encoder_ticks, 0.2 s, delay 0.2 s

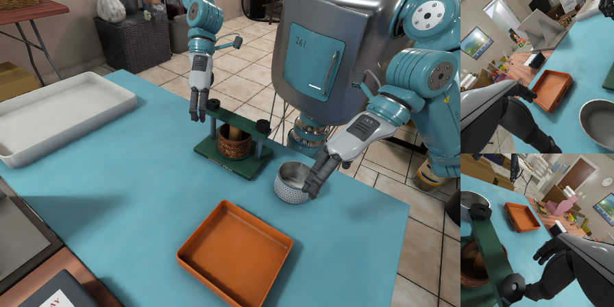R joints 114 27 -114 107 68 -40 47, 521 -24 149, 0 0 -100, 70 71 0, 50, tips 11 13 124, 21 78 126, 4 78 125. L joints 23 42 4 136 41 -103 28, 446 318 166, 0 0 -100, -100 0 0, 96, tips 15 12 123, 21 -106 124, 4 -106 125. Torso joints 230. Base. Camera 806 447 517, -46 -56 -69, -80 59 6
3342,2360,756,3260,2824,1587,2585,50,11,13,124,21,78,126,4,78,125,2311,2531,2095,3600,2514,878,2362,96,15,12,123,21,-106,124,4,-106,125,230,0,0,2048

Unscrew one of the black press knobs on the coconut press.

3340,2326,771,3296,2776,1556,2657,44,18,19,124,21,78,126,4,79,125,2314,2531,2095,3602,2516,875,2364,96,15,12,123,21,-106,124,4,-106,125,228,0,0,2048
